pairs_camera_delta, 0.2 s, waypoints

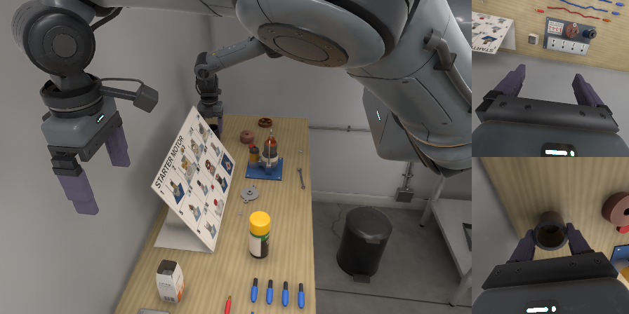R -99 -117 1392, 3 80 60, 99 7 -14, 62. L -194 35 491, 3 80 60, -17 60 -78, 94. Base. Camera 797, -3 -80 -60

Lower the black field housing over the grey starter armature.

R: position x=+2 y=-24 z=-21 rotation rx=+0.1 ry=+0.6 rz=+0.5 grip=-10 | L: position x=+0 y=-1 z=+0 rotation rx=+0.0 ry=+0.0 rz=+0.0 | base forward=+0 left=+0 turn_left=+0.0
